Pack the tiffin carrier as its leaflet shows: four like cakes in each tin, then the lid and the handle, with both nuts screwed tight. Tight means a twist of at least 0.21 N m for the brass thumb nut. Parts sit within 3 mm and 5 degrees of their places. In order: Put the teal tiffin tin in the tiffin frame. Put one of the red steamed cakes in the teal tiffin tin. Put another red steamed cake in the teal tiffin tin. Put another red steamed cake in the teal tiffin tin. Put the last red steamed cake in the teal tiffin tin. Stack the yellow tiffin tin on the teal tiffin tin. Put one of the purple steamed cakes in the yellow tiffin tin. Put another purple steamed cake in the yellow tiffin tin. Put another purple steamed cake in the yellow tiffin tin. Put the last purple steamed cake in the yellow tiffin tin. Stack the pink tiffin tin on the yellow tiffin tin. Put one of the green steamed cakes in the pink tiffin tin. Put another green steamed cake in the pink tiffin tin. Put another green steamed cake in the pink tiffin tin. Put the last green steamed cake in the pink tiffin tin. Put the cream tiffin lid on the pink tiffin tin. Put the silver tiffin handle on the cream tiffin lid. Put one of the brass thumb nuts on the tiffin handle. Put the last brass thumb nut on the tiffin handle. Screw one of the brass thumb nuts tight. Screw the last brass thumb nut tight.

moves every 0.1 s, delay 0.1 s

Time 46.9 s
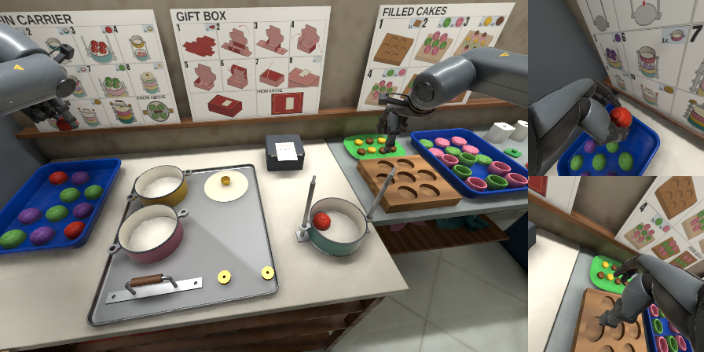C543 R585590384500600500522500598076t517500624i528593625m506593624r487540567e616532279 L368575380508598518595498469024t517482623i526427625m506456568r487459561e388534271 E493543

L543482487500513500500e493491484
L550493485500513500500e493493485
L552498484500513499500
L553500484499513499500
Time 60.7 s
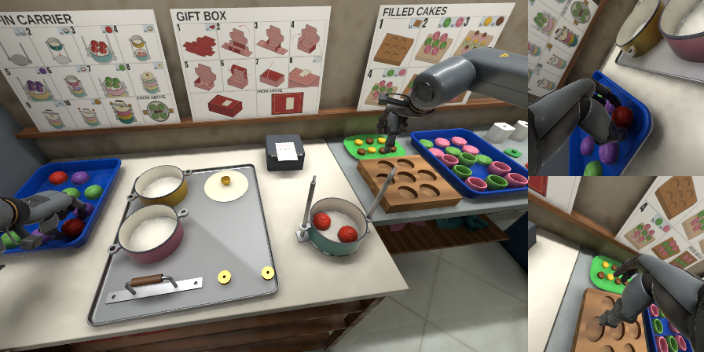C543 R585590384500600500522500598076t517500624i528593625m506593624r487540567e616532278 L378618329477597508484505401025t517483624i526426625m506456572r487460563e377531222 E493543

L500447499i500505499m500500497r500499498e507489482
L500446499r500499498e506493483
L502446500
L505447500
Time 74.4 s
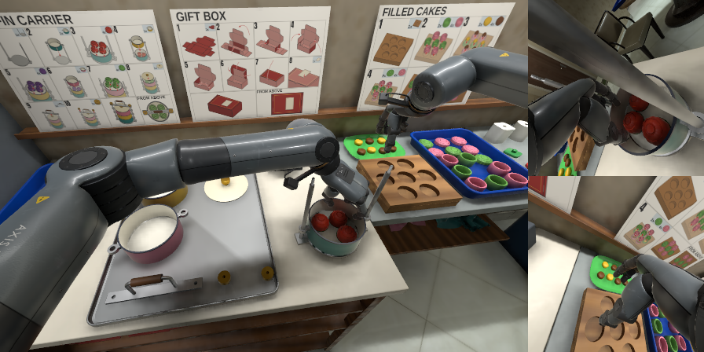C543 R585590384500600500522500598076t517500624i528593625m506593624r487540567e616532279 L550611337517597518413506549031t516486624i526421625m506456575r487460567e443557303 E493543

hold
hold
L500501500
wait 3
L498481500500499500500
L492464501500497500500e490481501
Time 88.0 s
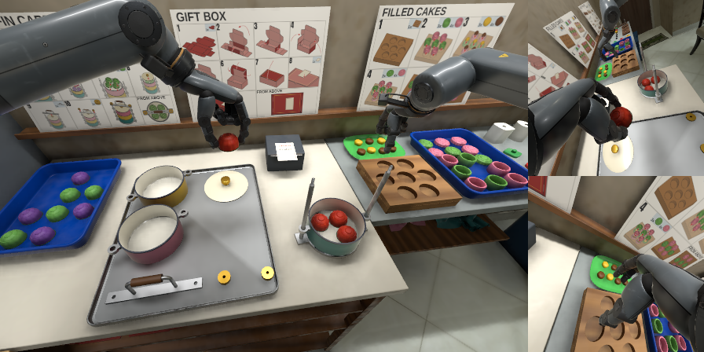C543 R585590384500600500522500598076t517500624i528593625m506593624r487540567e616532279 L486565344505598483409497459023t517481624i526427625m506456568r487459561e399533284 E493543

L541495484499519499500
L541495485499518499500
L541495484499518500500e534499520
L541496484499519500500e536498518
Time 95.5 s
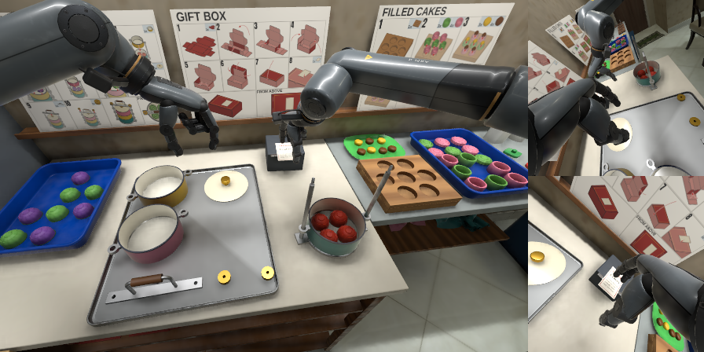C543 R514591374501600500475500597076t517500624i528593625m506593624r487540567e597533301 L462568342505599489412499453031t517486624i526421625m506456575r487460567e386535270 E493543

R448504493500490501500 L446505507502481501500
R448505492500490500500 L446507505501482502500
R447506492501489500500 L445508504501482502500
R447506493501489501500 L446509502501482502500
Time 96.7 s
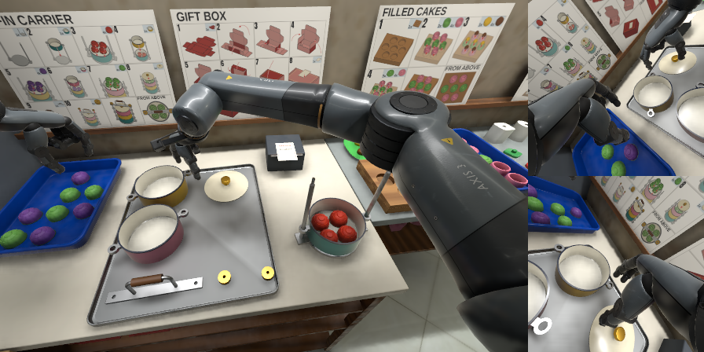C543 R445600363500600499435501576076t517500624i528593625m506593624r487540567e548543317 L391580345503600498476498403031t517486624i526421625m506456575r487460567e376531234 E493543

R454513494501491501500 L447510500501482502500
R463518495501493501500 L450509500501483502500
R479514497501496501500 L470506500501489502500
R494505500 L491502500
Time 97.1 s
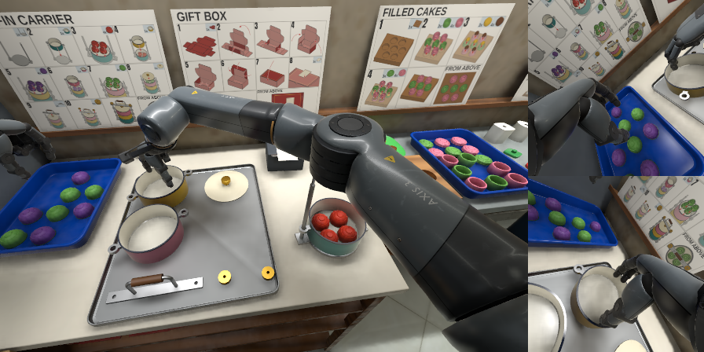C543 R426606360500600500425500567076t517500624i528593625m506593624r487540567e528551313 L368584345502600499503499400031t517486624i526421625m506456575r487460567e376532231 E493543

hold
hold
R501500500500500500500
hold
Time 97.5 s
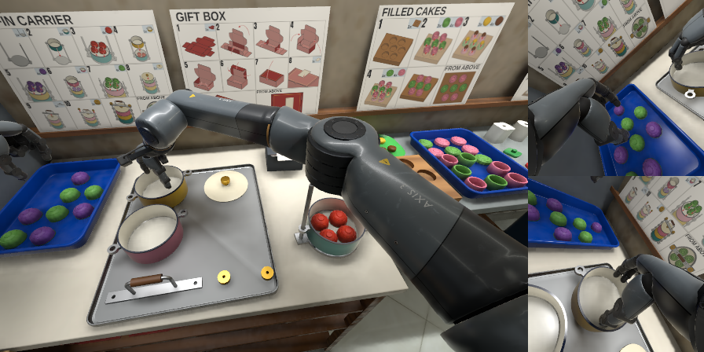C543 R426606360499600500425499567076t517500624i528593625m506593624r487540567e527551313 L368584345501600500503500400031t517486624i526421625m506456575r487460567e375532231 E493543

R500507500 L491506500500497500500i500499500
R501518500 L476516500500492501500
R501526501 L474518500500491501500
R499527501 L486510500
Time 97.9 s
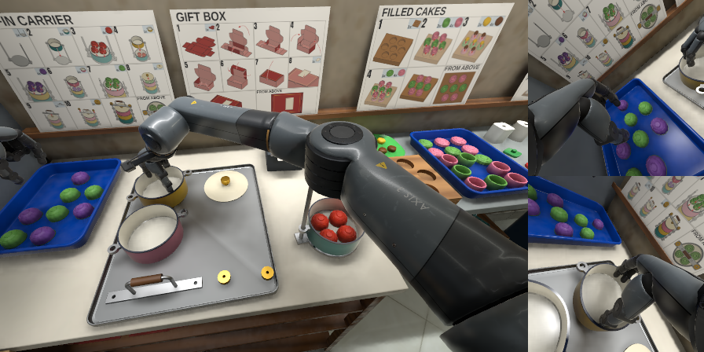C543 R426611360500600500425500567076t517500624i528593625m506593624r487540567e527552313 L361588344500600499511499401032t517486624i526421625m506456575r487460567e375533232 E493543

R500521499
R501509499
hold
hold
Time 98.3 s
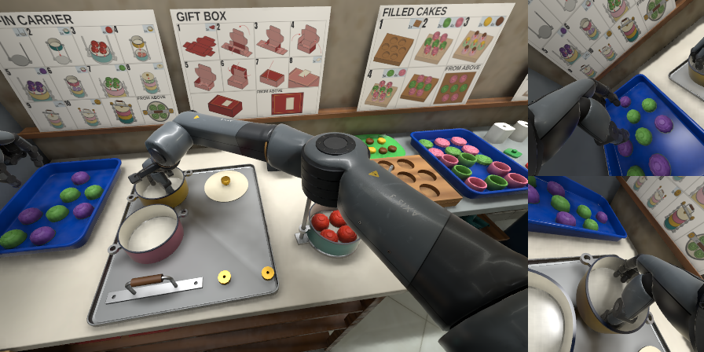C543 R426618360500600500425500567076t517500624i528593625m506593624r487540567e526557312 L359590344500600500513500401032t517486624i526421625m506456575r487460567e375533232 E493543

hold
Rt500494500i501506500m500506500
Rt500489499i501508501m500512500
Rt500488498i501509500m500514500
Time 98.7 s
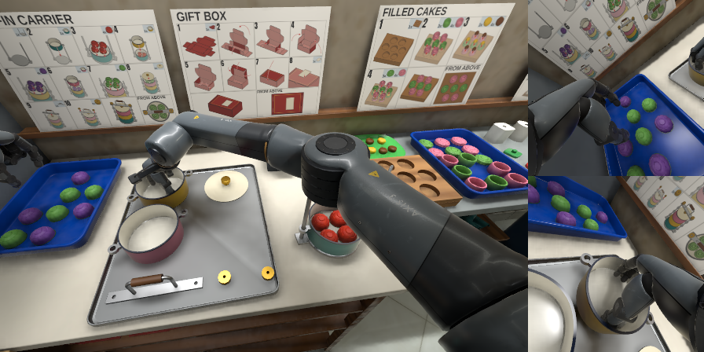C543 R426618360500600500425500567082t517497624i528597625m506596625r487540567e527557312 L360590344500600500513500401032t517486624i526421625m506456575r487460567e375533232 E493543

Rt500487496i501507498m500514499
Rt501485496m500513498
Rt501483495m500513497
Rt501481494i500501500m500514496
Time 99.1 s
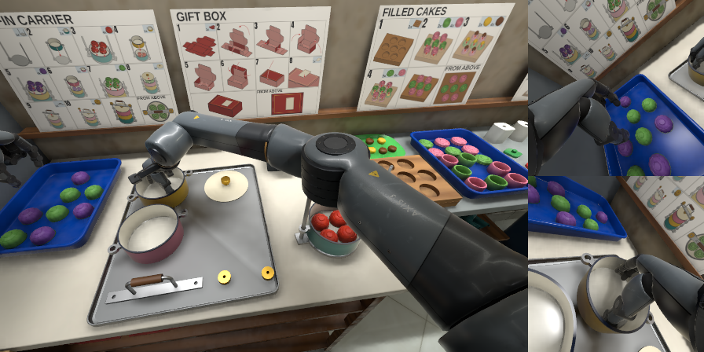C543 R426618360500600500425500567089t517498625i529605623m506601627r487540567e527557312 L360590344500600500513500401032t517486624i526421625m506456575r487460567e375533232 E493543

Rt501479493m500515496
Rt501477491m500516495
Rt501475490m500517494
Rt501474489m500518494
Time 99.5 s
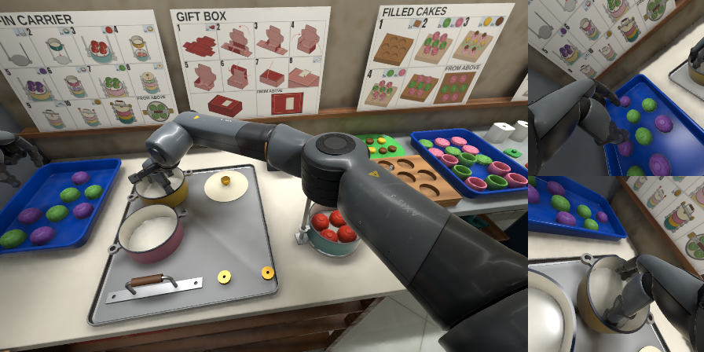C543 R426618360500600500425500567090t516497625i529606623m506601627r487540567e527557312 L360590344500600500513500401032t517486624i526421625m506456575r487460567e375533232 E493543

Rt502472488m500519494
Rt502470487m500521493
Rt502469486m500522492
Rt502467485m500523492
Rt502465484m500525491
Rt503464483m500526491
Rt503463483m500527490
Rt503463482m500528489
Rt504462482m500529489
Rt504461481m500530488
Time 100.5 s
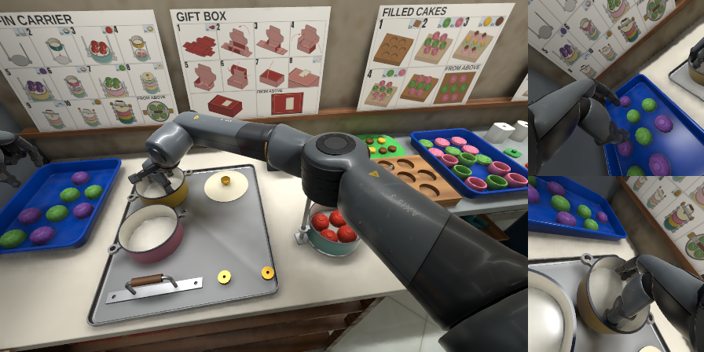C543 R426618360500600500425500567090t516497624i529606623m506601626r487540567e527557312 L360590344500600500513500401032t517486624i526421625m506456575r487460567e375533232 E493543

Rt504460480m500532487
Rt504459479m500532486
Rm500533486
Rt505459478m500534485
Rt505458478
Rm500533486
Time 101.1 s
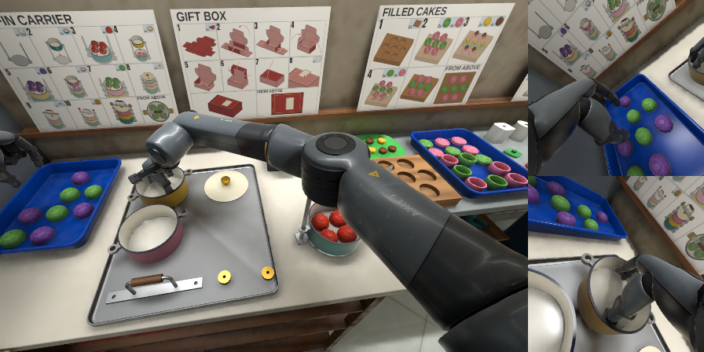C543 R426618360500600500425500567091t517496624i529605624m506601626r487540567e527557312 L360590344500600500513500401032t517486624i526421625m506456575r487460567e375533232 E493543

Rt505460479m500534486
Ri500502499
hold
Rt504461480m500535486
Ri500502499
Rm500535485
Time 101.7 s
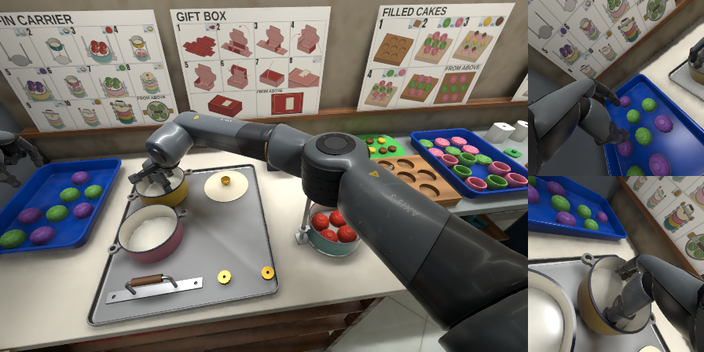C543 R426618360500600500425500567090t518496624i529604624m506602626r487540567e527557312 L360590344500600500513500401032t517486624i526421625m506456575r487460567e375533232 E493543

Rt504461481
hold
Rm500535485
hold
Rt503460480
hold
Rt503460479
Rt503459479
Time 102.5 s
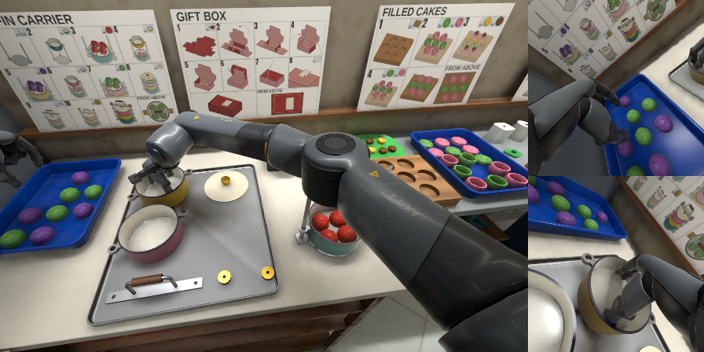C543 R426618360500600500425500567089t518496625i529602625m506602626r487540567e527557312 L360590344500600500513500401032t517486624i526421625m506456575r487460567e375533232 E493543

hold
hold
Rt503459478
Rm500536485
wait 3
Rt502460479
hold
R500492500
R500480500t502460480
R500468500t502461480m500534484
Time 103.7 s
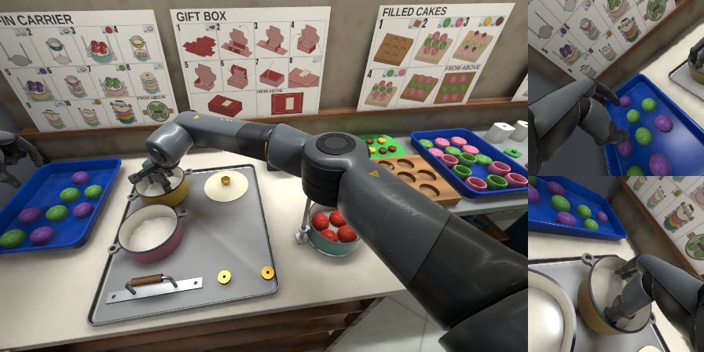C543 R426616360500600500425500567090t518496625i529602625m506603626r487540567e527555312 L360590344500600500513500401032t517486624i526421625m506456575r487460567e375533232 E493543

R500461500
R500458499m500534485
R501457500m500535485
R500466500t503461480
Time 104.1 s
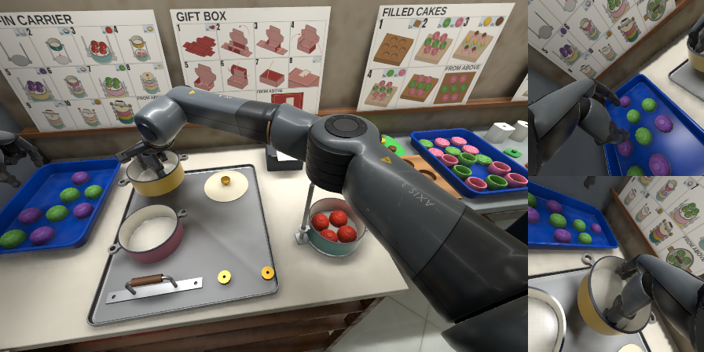C543 R426602360500600500425500567089t518496625i529602625m506602626r487540567e528549313 L359590344500600500513500401032t517486624i526421625m506456575r487460567e375533232 E493543

R500484500
hold
hold
hold
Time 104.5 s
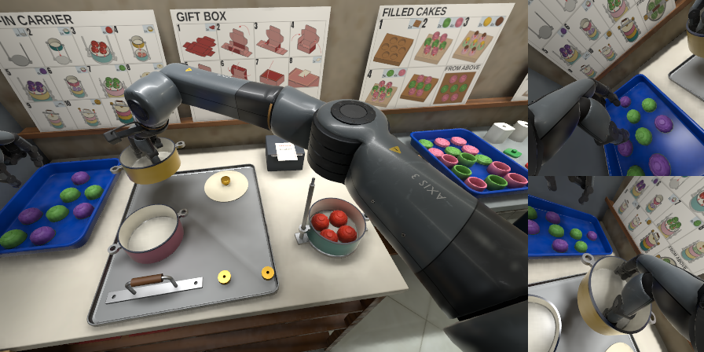C543 R426593360500600500425500567089t518496625i529602625m506602626r487540567e528544313 L360590344500600500513500401032t517486624i526421625m506456575r487460567e375533232 E493543

hold
B499500499
Rt503460480 B498500497
Rt503460479 B496500495
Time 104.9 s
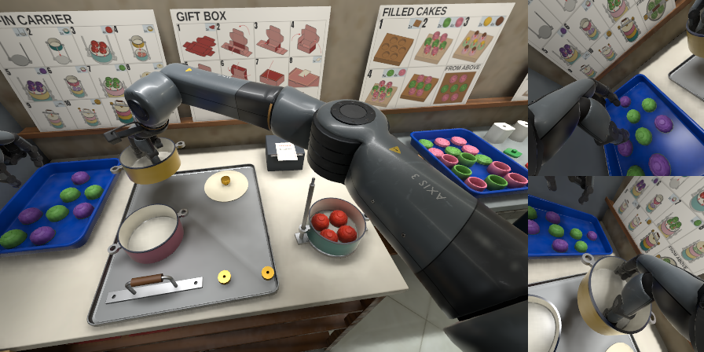C543 R426593360500600500425500567089t518496625i529602625m506602626r487540567e528545313 L360590344500600500513500401032t517486624i526421625m506456575r487460567e375533232 E493543

B495500492
B494500490
B493500488
B491500488
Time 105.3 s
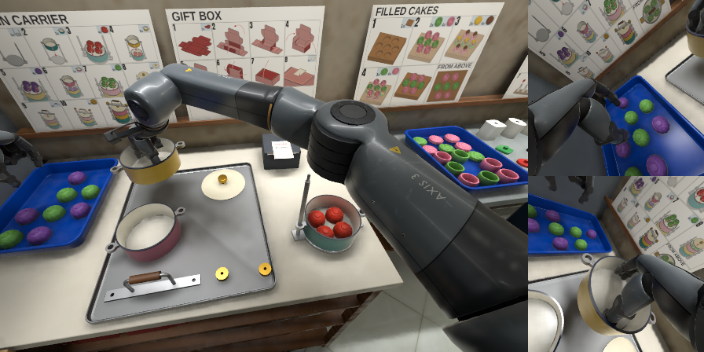C543 R426593360500600500425500567090t518496625i529602625m506602626r487540567e528545313 L360590344500600500513500401032t517486624i526421625m506456575r487460567e375533232 E493543

B491500487
B490500486
R500499499 B490500485
B490500485
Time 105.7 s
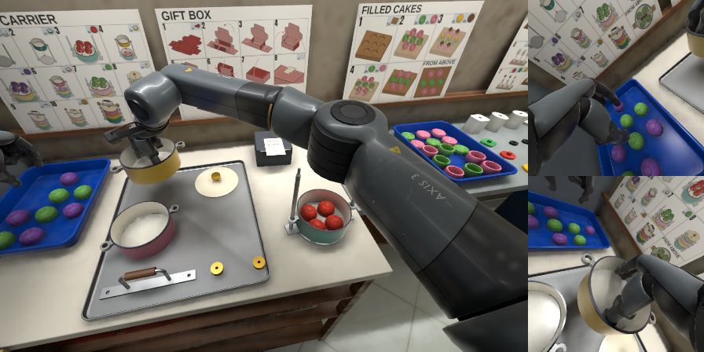C543 R426593360500600500425500567090t518496625i529602625m506602626r487540567e528545314 L360590344500600500513500401032t517486624i526421625m506456575r487460567e375533232 E493543

Rt503459478 B490500485
B489500485
B490500485
B491500486
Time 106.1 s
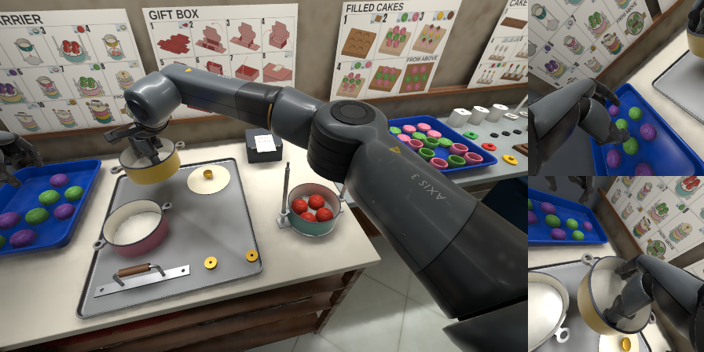C543 R426593360500600500425500567090t518496624i529602625m506602626r487540567e527545314 L360590344500600500513500401032t517486624i526421625m506456575r487460567e375533232 E493543

B491500487
B492500489
Rm500536484 B493500490
B494500493
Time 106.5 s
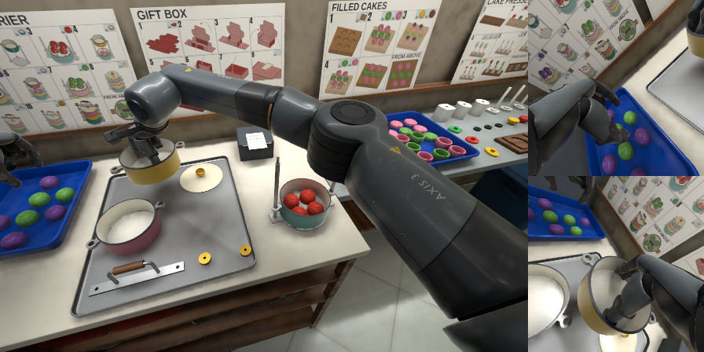C543 R426593360500600500425500567090t518496624i529603625m506602626r487540567e528545313 L360590344500600500513500401032t517486624i526421625m506456575r487460567e375533232 E493543

B496500494
Rt504459478 B497500496
hold
hold
